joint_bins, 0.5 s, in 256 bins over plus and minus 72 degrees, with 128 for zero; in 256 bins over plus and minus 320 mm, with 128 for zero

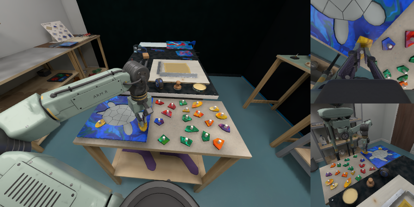R joints -82 106 73 126 -113 -93 -85, 578 99 75, 0 -1 -100, 63 -78 1, 9. Torso joints 618. Base. Camera 239 7 495, 74 6 -67, 9 -100 0

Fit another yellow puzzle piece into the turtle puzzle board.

115 126 130 122 131 126 131 14 128 128 128 128
